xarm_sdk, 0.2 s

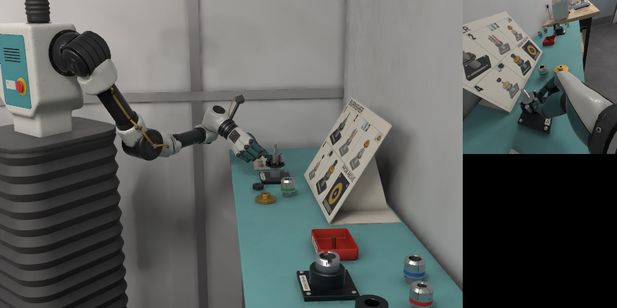R 528 -390 83, 53 -58 -61, -74 -67 0, 2, tips 15 33 124, 16 57 126, 7 44 68, -10 41 60, -22 40 55. Base. Camera -884 -1444 578, 73 63 -27, 65 -76 -2
arm.set_servo_cartesian([527.6, -390.3, 83.4, -179.6, -52.2, -48.2])
arm.set_gripper_position(18)
arm.move_thumb(14.6, 33.5, 124.4)
arm.move_index(15.8, 57.0, 126.2)
arm.move_middle(6.6, 44.1, 67.9)
arm.move_ring(-10.0, 40.9, 60.2)
arm.move_little(-21.8, 40.5, 54.8)
base.move(0.0, 0.0, 0.0)

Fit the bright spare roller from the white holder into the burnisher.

arm.set_servo_cartesian([527.8, -390.4, 83.2, -179.6, -52.2, -48.2])
arm.set_gripper_position(110)
arm.move_thumb(14.6, 25.5, 124.4)
arm.move_index(14.8, 67.0, 125.2)
arm.move_middle(6.6, 44.1, 69.9)
arm.move_ring(-10.0, 41.0, 62.2)
arm.move_little(-21.8, 40.5, 56.8)
